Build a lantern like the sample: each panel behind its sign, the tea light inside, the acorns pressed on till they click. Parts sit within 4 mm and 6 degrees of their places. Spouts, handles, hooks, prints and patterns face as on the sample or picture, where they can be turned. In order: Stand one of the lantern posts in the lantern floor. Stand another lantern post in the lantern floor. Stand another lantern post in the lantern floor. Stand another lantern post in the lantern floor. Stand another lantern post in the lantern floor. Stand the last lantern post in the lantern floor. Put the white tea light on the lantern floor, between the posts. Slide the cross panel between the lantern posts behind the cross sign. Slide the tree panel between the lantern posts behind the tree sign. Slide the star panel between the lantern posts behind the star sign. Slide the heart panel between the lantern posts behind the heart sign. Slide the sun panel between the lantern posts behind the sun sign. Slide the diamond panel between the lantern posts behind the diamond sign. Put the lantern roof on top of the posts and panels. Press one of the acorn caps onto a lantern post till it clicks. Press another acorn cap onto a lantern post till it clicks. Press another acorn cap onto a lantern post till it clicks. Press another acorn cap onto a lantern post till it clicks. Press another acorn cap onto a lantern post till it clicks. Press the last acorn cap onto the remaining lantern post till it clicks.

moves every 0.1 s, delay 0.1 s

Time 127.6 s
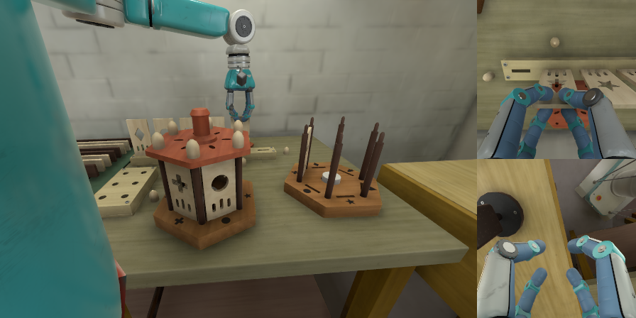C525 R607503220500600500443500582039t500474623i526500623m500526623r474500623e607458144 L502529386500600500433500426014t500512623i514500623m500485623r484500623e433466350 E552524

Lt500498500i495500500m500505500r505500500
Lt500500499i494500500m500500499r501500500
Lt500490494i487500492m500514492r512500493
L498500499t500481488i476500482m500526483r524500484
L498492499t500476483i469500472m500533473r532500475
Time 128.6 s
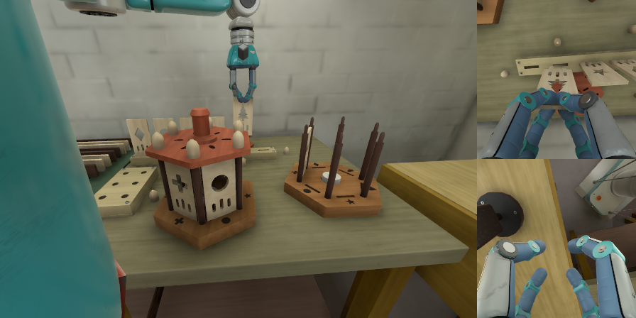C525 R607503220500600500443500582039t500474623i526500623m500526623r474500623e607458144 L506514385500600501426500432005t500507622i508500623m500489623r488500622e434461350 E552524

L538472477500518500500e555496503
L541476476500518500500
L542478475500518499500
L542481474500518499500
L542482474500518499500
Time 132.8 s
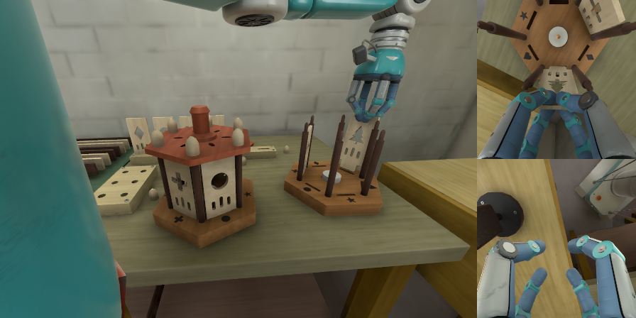C525 R607502220500600500443500582039t500474623i526500623m500526623r474500623e607458145 L570523350489599491403491524005t500507622i508500622m500489623r489500622e502469329 E552524

L500499467503512495500
L490498480503505494500
L483498498502497494500
L487498499502497495500
L491499492502500496500
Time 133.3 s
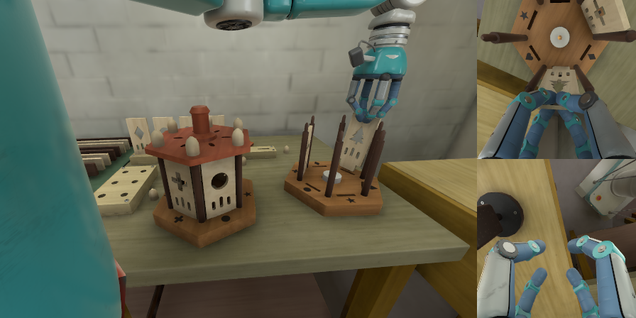C525 R607502220500600500443500582039t500474623i526500623m500526623r474500623e607458145 L568522349496600495403497524005t500507622i508500622m500489623r489500622e493469337 E552524

L491498490504501494500
L485498490506500490500
R497499500 L482500489508500488500
L485504492508500488500
L491507494506500490500e493505503
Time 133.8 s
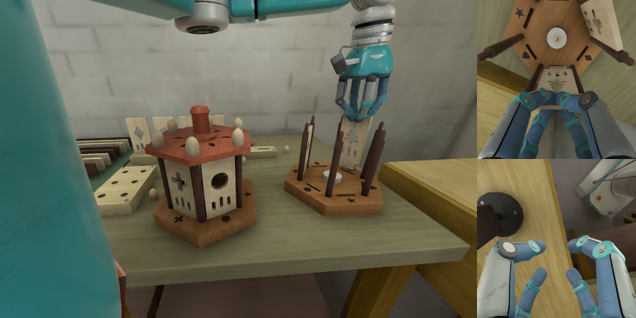C525 R607502220500600500443500582039t500474623i526500623m500526623r474500623e607458144 L562522346511599505403510523005t500507622i508500622m500489623r489500622e479469345 E552524

L494508496503500494500e503506499
L496506498502500497500
L497505499i470499473m499532474r529499478
L496504498
L493502496
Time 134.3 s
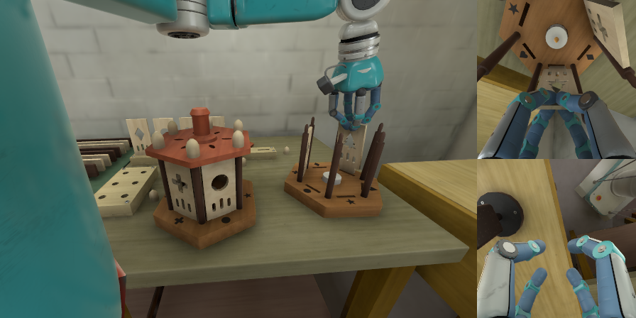C525 R607503220500600500443500582039t500474623i526500623m500526623r474500623e607458144 L560525345522597511405519524005t500507622i508500622m500489623r489500622e472470347 E552524

L492501496
L496500498498500502500
L504500502496500506500
L512501507493500510500
L514504509492500512500
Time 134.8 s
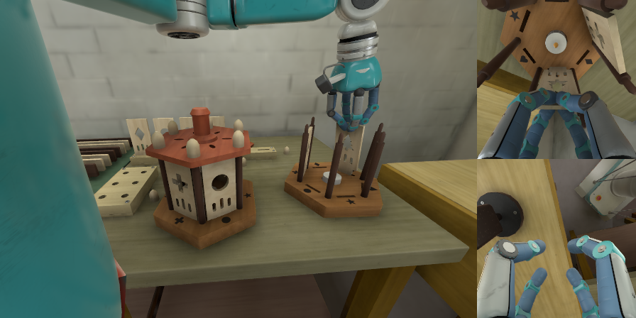C525 R607502220500600500443500582039t500474623i526500623m500526623r474500623e607458145 L559525344518598509404516523005t500507622i508500622m500489623r489500622e473470347 E552524

L510511506494500509500
L505516502
L500516500499501502500t500479484i470500475m500532475r529500477
hold
hold
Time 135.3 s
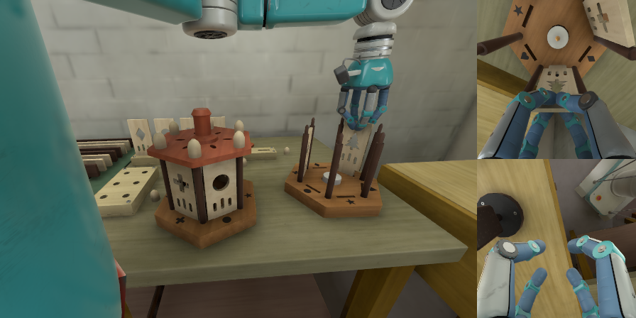C524 R607503220500600500443500582039t500474623i526500623m500526623r474500623e607458145 L565526348506600501403505523005t500506621i508500622m500488623r489500622e485471343 E552524

hold
L496507499
L496501499
L497495499
L498490499
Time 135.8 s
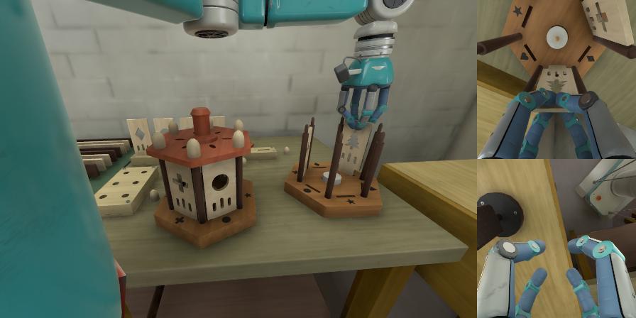C524 R607503220500600500443500582039t500474623i526500623m500526623r474500623e607458145 L565526348505600501403504523005t500507621i508500622m500489623r489500622e485471342 E552524

L502489500
L505493501
hold
L499500498
hold
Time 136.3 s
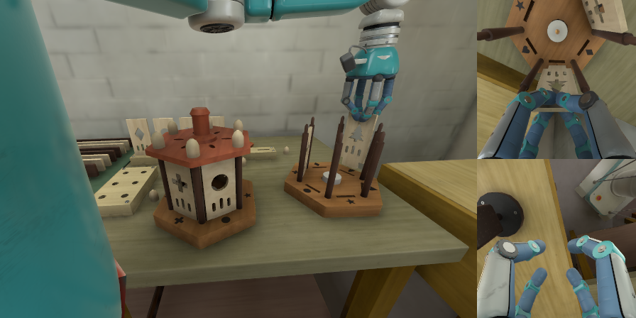C525 R607502220500600500443500582039t500474623i526500623m500526623r474500623e607458144 L567522349505600500403504522005t500507621i508500622m500489623r489500622e487469340 E552524

hold
L489502492504503495500
L481504486507505490500
L481506488507503488500
L488508492506501489500
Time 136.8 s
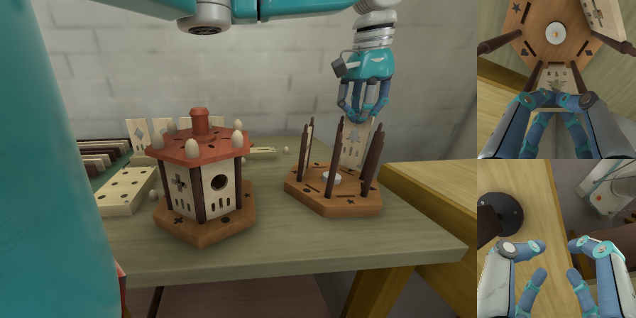C525 R607503220500600500443500582039t500474623i526500623m500526623r474500623e607458144 L563523346512599506404510526005t500507621i508500622m500489623r489500622e479469344 E552524

L494508495504500493500e501507500
L495507497502500497500
L496505499
L497504499
L495503497
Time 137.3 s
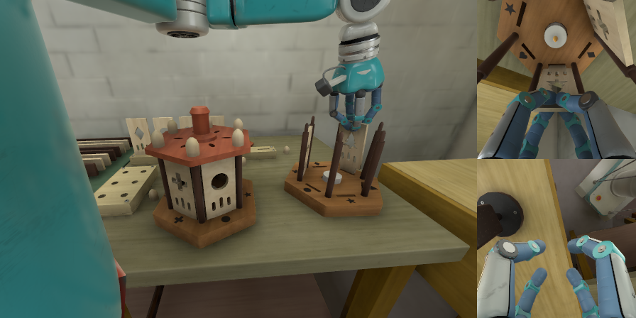C525 R607502220500600500443500582039t500474623i526500623m500526623r474500623e607458145 L560526345523597512406519528005t500507621i508500622m500489623r489500622e471470347 E552524

L492502495
L495501497499500501500
L501500501497500504500
L509500505494500509500
L513501508492500512500
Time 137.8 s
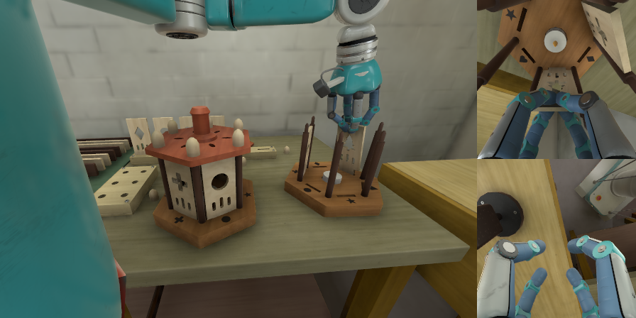C525 R607502220500600500443500582039t500474623i526500623m500526623r474500623e607458144 L560526344521597510406517528005t500507622i508500622m500489623r489500622e472470347 E552524

L509501505495500509500
hold
L497500498500500500500
hold
hold
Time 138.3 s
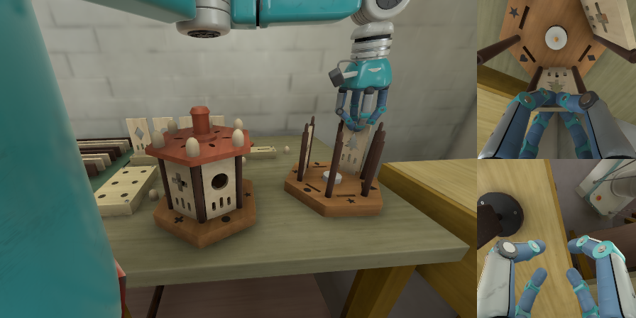C525 R607502220500600500443500582039t500474623i526500623m500526623r474500623e607458145 L564527346509600503404508527005t500507622i508500622m500489623r489500622e481471344 E552524

hold
L500506501499500501500
L503511502498500503500
L502509501
hold
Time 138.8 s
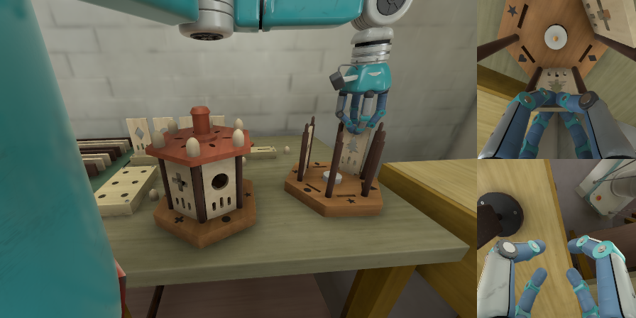C525 R607502220500600500443500582039t500474623i526500623m500526623r474500623e607458145 L565529347507600502404506527005t500507621i508500622m500489623r489500622e484472342 E552524

hold
Lt500484489i476501482m500525483r523501484
Lt500494497i491500495m500509495r509500496
Lt500501500i501500500m500499500r499500500
Lt500502500i502500500m500498500r498500500
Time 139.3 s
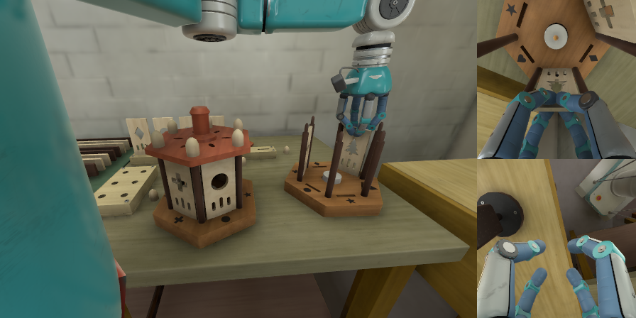C525 R607502220500600500443500582039t500474623i526500623m500526623r474500623e607458144 L565530347506600501404506527006t500508622i508500622m500488623r488500622e484472342 E552524

Lt500503500i503500500m500497500r497500500
Lt500503500i504500500m500497500r497500500
Lt500514500i515500500m500488499r487500500
Lt500517500i515500500m500487499r486500500
Lt500512501i511500501m500492500r491500501
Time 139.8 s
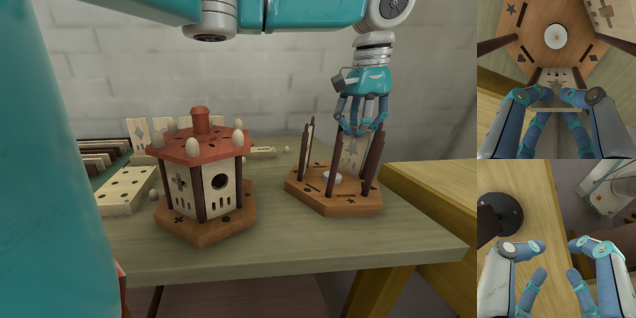C525 R607502220500600500443500582039t500474623i526500623m500526623r474500623e607458145 L565530347506600502404506527024t500518622i517500622m500480623r480500622e484472342 E552524

Lt500504501r498500501
Lm500500501
Lt500499500
L497498498
L497489498
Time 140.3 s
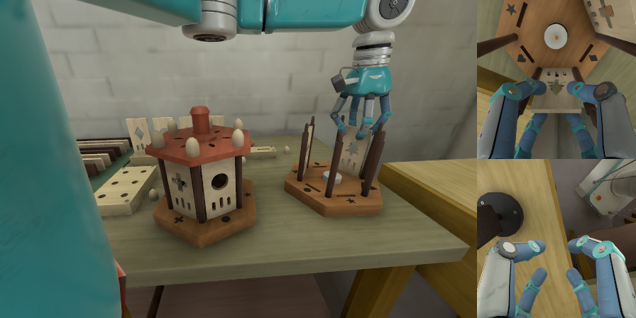C525 R607502220500600500443500582039t500474623i526500623m500526623r474500623e607458145 L565530347506600502404506527037t500525623i525500623m500475623r475500623e484472342 E552524

L497478498
L493467500500497500500
L486462502499493500500
L472471508499489500500e494489503
L459484516499485500500e481494508
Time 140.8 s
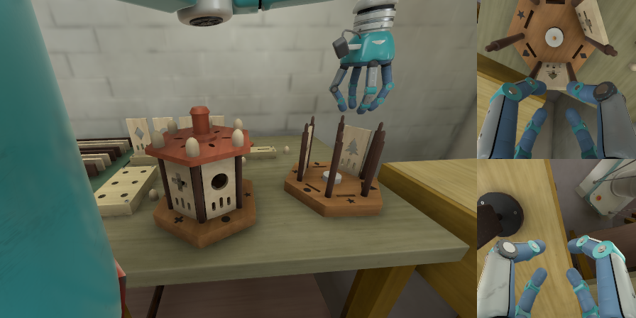C524 R607502220500600500443500582039t500474623i526500623m500526623r474500623e607458145 L561515349506600502402506520037t500525623i525500623m500475623r475500623e482466343 E552524

Re504505514 L453493519499483500500e476499509
L452497519499483500500e475501507
Re504509515 L452499519498483500500e476503506
L452499520498483500500e475502504
L452499520499483500500
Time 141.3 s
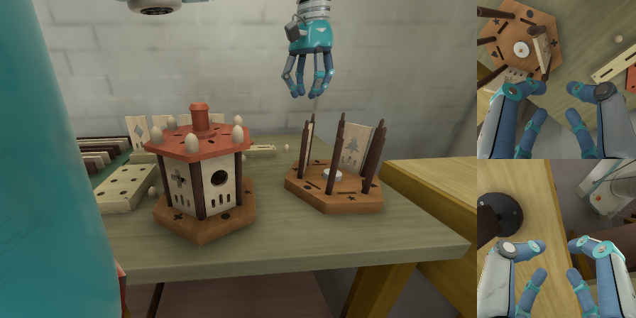C525 R607501220500600500443500582039t500474623i526500623m500526623r474500623e607458145 L537510360506600502401506488037t500525623i525500623m500475623r475500623e458461350 E552524

L452502519499483501500
L453500519499483501500
L452501519499483500500
L452501520499483500500
L452502520499483500500
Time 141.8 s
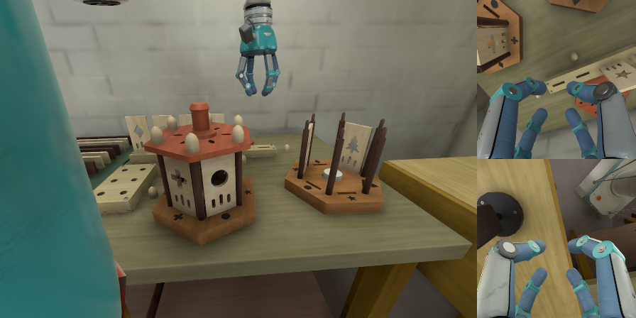C525 R607500220500600500443500582039t500474623i526500623m500526623r474500623e607457145 L511510371504600502410504456037t500525623i525500623m500475623r475500623e436458349 E552524

L453503519500484500500
L453505519500484501500
L456510518499484501500e494502499
L461515516499485500500e499502501
L475518511500489500500
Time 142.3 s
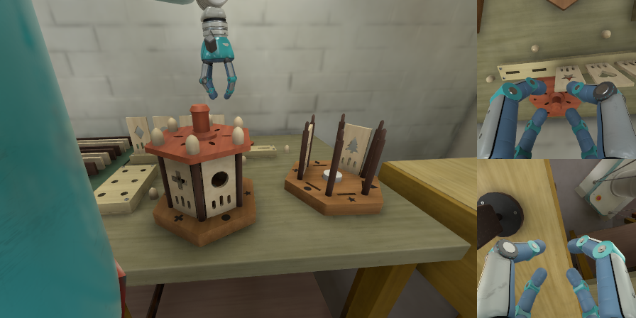C525 R607501220500600500443500582039t500474623i526500623m500526623r474500623e607458145 L487514382502600501428503431037t500525623i525500623m500475623r475500623e418455344 E552524

L489519505500494500500
L497513501
hold
hold
hold
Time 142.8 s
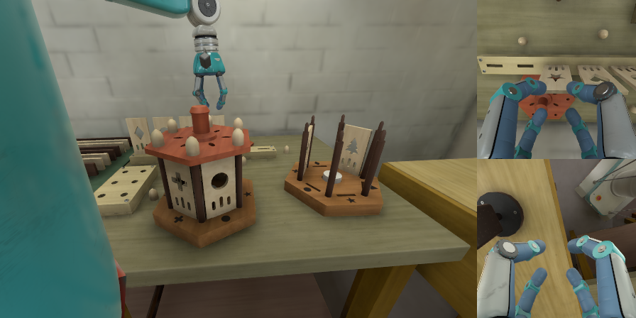C525 R607502220500600500443500582039t500474623i526500623m500526623r474500623e607458145 L483520385502600501434502425037t500525623i525500623m500475623r475500623e415455343 E552524

L499510500t500496500i496500500m500505500r505500500
L500520501t500495500i495500500m500506500
L500521502500500501500t500495500i495500500r505500500
L500517501t500495500i495500500m500506500r506500500
L499510500t500495500i495500500m500506500r506500500
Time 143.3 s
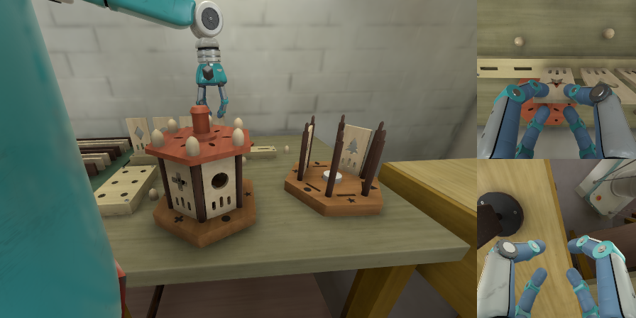C525 R607502220500600500443500582039t500474623i526500623m500526623r474500623e607458144 L484527385501600501433502425026t500520623i520500623m500480623r480500623e416457344 E552524

Lt500495500i495500500m500506500r506500500
Lt500495500i494500500m500506500r506500500
Lt500495500i494500500m500506500r506500500
Lt500495500i494500500m500506500r506500500
Lt500495500i494500499m500507499r506500499
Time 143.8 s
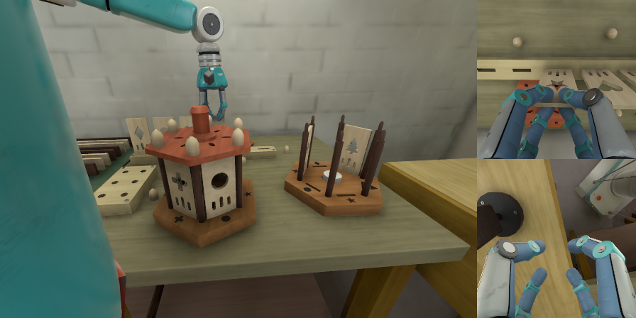C525 R607502220500600500443500582039t500474623i526500623m500526623r474500623e607458145 L484528385501600501433502425011t500513623i513500624m500488624r488500624e417458344 E552524

Lt500495498i492500496m500508496r508500496
Lt500487491i480500487m500521486r521500486
Lt500479484i470500476m500531475r531500475
L498500499t500478483i469500474m500532473r532500473
L497492499m500531474r531500475
L498481498t500479485
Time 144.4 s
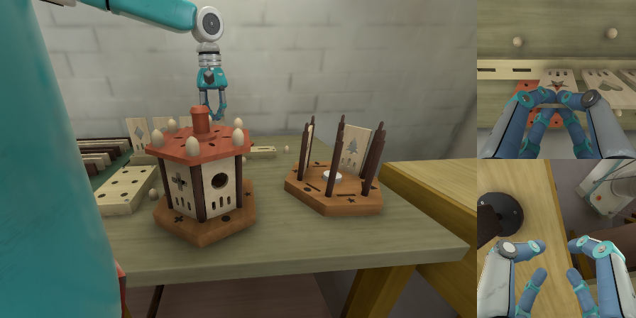C525 R607502220500600500443500582039t500474623i526500623m500526623r474500623e607458145 L484528385501600501433502425005t500509622i510500623m500491623r491500623e417458344 E552524

L503470496
L510462494
L522463489500501500500
L533469483
L539476479
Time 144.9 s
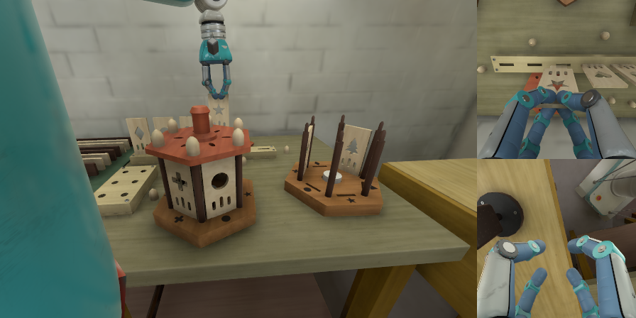C524 R607502220500600500443500582039t500474623i526500623m500526623r474500623e607458145 L489511383501600502433502426005t500509622i510500623m500491623r491500623e419455344 E552524

L541481476
L542483474500501499500e556504513
L541485472
L540485470
L539486468499501499500
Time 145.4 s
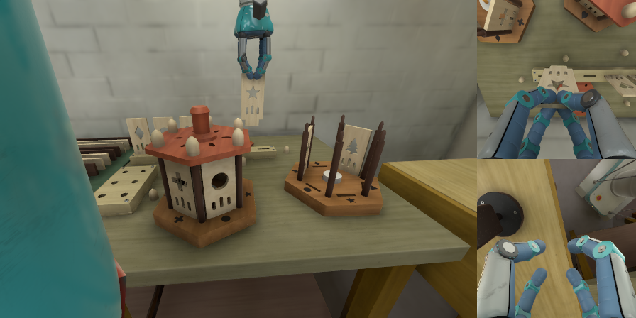C525 R607502220500600500443500582039t500474623i526500623m500526623r474500623e607458145 L513500369501600502432502427005t500509622i510500623m500491623r491500623e436455349 E552524

L538486467
L536486465
L535486463500501499500e555497494
L533487461
L532489459
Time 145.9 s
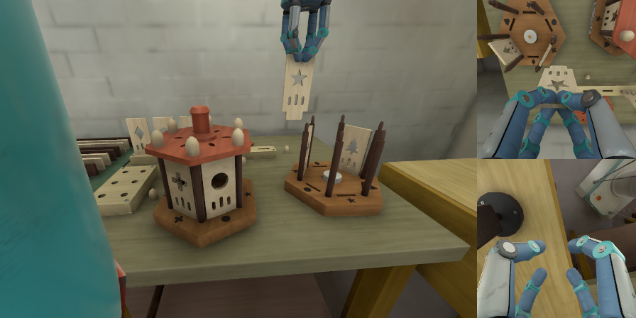C525 R607502220500600500443500582039t500474623i526500623m500526623r474500623e607458145 L534492351502600501431502428005t500509622i510500623m500491623r491500623e457453349 E552524

L530493459500501500500
L527505461
L522519465
L512536479
L504548493e515526499
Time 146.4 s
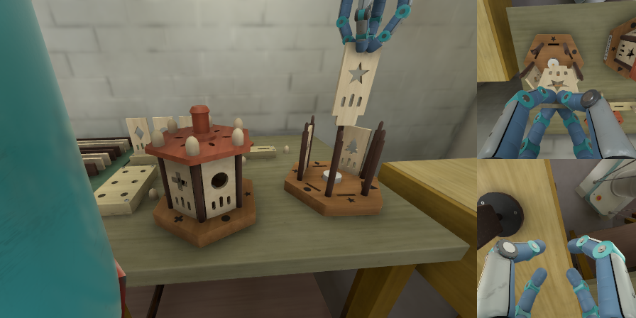C524 R607502220500600500443500582039t500474623i526500623m500526623r474500623e607458145 L550492330501600502430502428005t500509622i510500623m500491623r491500623e475452344 E552524

L499552500e512528500
L498549501e512527499
L499539500
L499526499
L498513499
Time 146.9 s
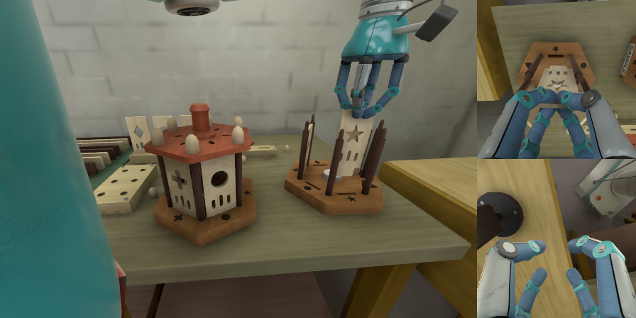C525 R607501220500600500443500582039t500474623i526500623m500526623r474500623e607458145 L552516328501600502430502428005t500509622i510500623m500491623r491500623e476463345 E552524

hold
L498500499
hold
Re504501514 Le512502495
L499502498496500498500
L501504497492500497500
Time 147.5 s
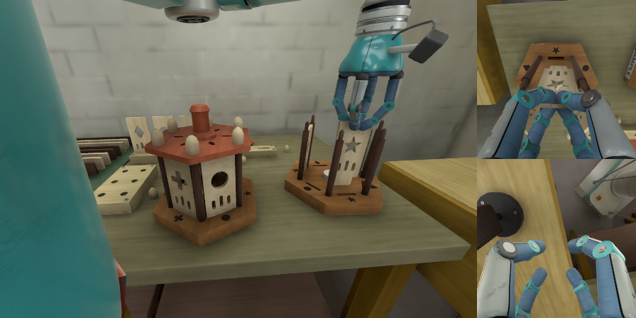C525 R607502220500600499443501582039t500474623i526500623m500526623r474500623e607458144 L552521328502600502430502428005t500509622i510500623m500491623r491500623e476465345 E552524

L500507501489500498500
L499507506489500499500
L498507506492500499500
L497506503496500499500
L498505500498500500500
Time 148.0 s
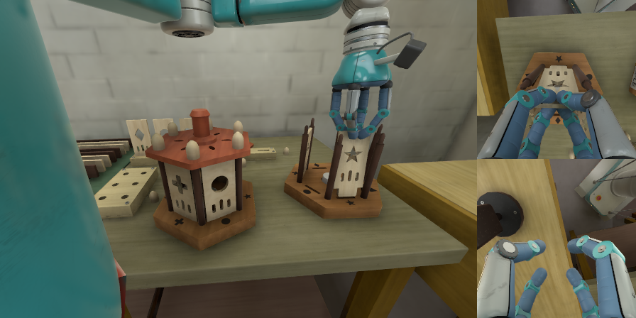C525 R607503220500600500443500582039t500474623i526500623m500526623r474500623e607458144 L552525329504599485430492429005t500509622i510500623m500491623r491500623e473470347 E552524

L499504500
L498503503
L497502506
L498501503502500500500t500480486m500531473
L499500496506500500500
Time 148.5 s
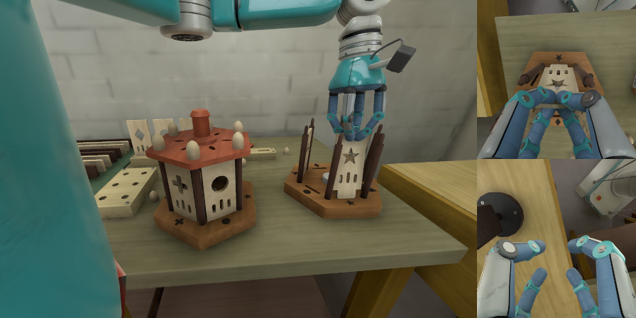C524 R607503220500600500443500582039t500474623i526500623m500526623r474500623e607458145 L552526331504598483430490429005t500509622i510500622m500491623r491500623e473471347 E552524

L499501485511500500500
L498503479515500500500
L499508483512500500500
L499511489506499500500
L498509494502499500500
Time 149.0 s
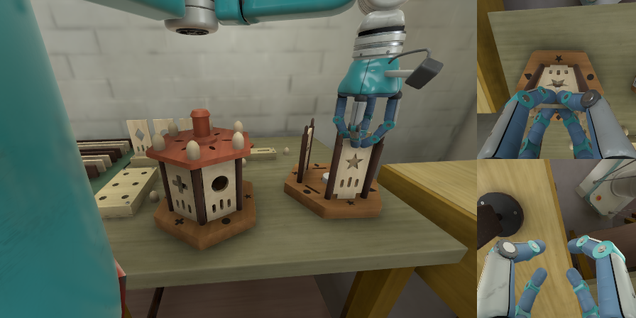C524 R607503220500600500443500582039t500474623i526500623m500526623r474500623e607458145 L553528325504600501430504429005t500509622i510500622m500491623r491500623e477469346 E552524

L498504498501500500500
hold
hold
Lt500489494i483500490m500518489r517500490
Lt500499500i499500500m500501500r501500500
L498500499t500501500i501500500m500499500r499500500
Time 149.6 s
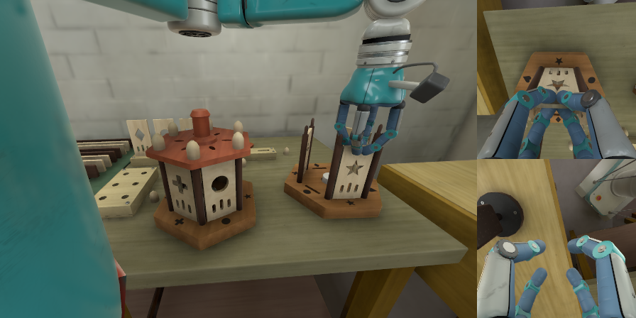C524 R607503220500600500443500582039t500474623i526500623m500526623r474500623e607458144 L553530324504600503430505428005t500509622i510500623m500491623r491500623e478470345 E552524

Lt500502500i503500500m500498500r498500500
Lt500503499i503500499m500497499r497500499
Lt500508499i508500499m500491499r491500499
Lt500515500i514500500m500485499r485500499
Lt500512501i512500501m500487500r487500500
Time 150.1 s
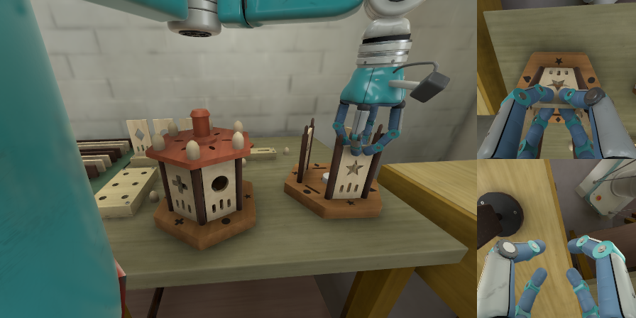C525 R607503220500600500443500582039t500474623i526500623m500526623r474500623e607458144 L553530324504600503430505428015t500515622i515500622m500486623r486500623e478470345 E552524

Lt500506501i507500501m500493501r493500501
hold
Lt500499500
hold
L498494499
L498483499
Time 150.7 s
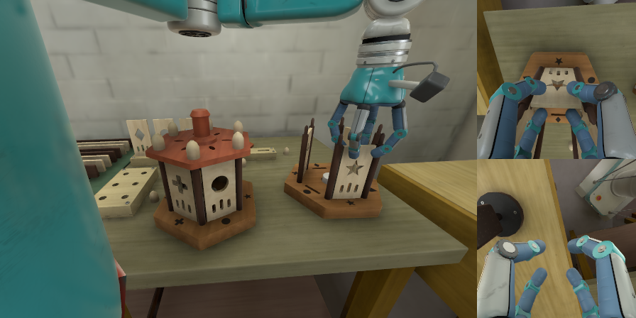C525 R607503220500600500443500582039t500474623i526500623m500526623r474500623e607458144 L553530324504600503430505428037t500525623i525500623m500475624r475500623e478470345 E552524

L495472500
Re504507514 L489463503e503484498
L479466510e491484502
L466478520
L457490526499499501500
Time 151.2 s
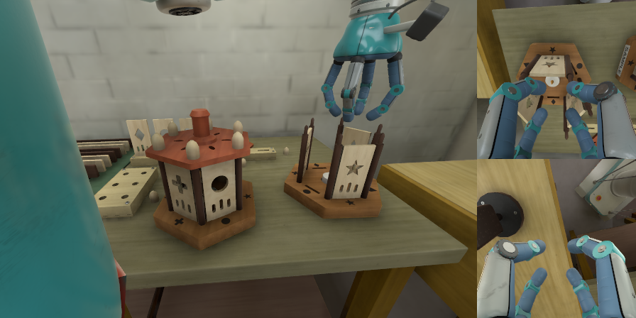C524 R607503220500600500443500582039t500474623i526500623m500526623r474500623e607459145 L546514328505600503430505428037t500525623i525500623m500475624r475500623e472462347 E552524

L455496528
L455499528
L455500528
L455500528500499500500
L455501528500499501500
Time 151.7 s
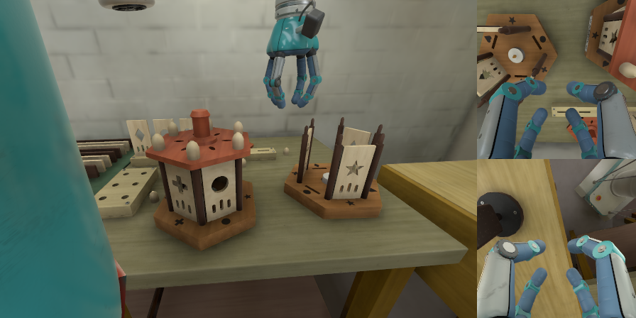C525 R607503220500600500443500582039t500474623i526500623m500526623r474500623e607459144 L523512344504600502431504428037t500525623i525500623m500475624r475500623e446459350 E552524

L455501528
L455501529
L454501528500499500500
L454501528
L455501529
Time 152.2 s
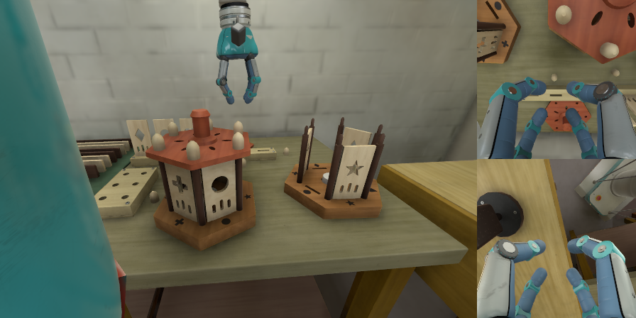C525 R607503220500600500443500582039t500474623i526500623m500526623r474500623e607459144 L499512360503600502432503427037t500525623i525500623m500475624r475500623e422455346 E552524

L455501529500499501500
L455502528
L455504528
L456507528500500500500
L458512526
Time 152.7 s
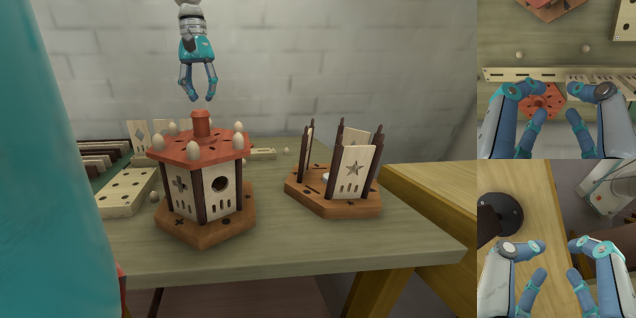C524 R607503220500600500443500582039t500474623i526500623m500526623r474500623e607459145 L475513376502600502433503426037t500525623i525500623m500475624r475500623e407450337 E552524

L468517520
L483521510500500500500
L493518503
hold
L498502500
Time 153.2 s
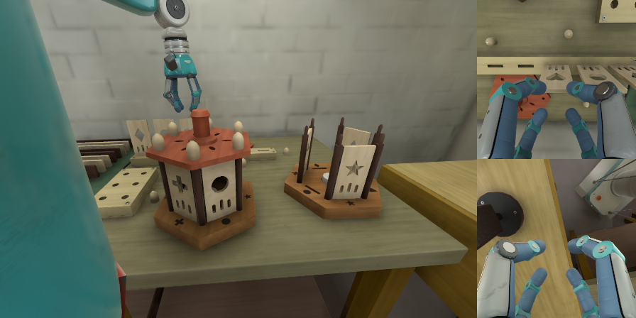C525 R607503220500600500443500582039t500474623i526500623m500526623r474500623e607459144 L464521384502600501433502426037t500525623i525500623m500475624r475500623e404449334 E552524

L498501499500500500500
hold
L499506500t500495500i495500500m500506500r505500500
L499515501500500500500
L499521501t500495500i495500500m500506500r506500500
L499520501t500495500i495500500m500506499r506500500
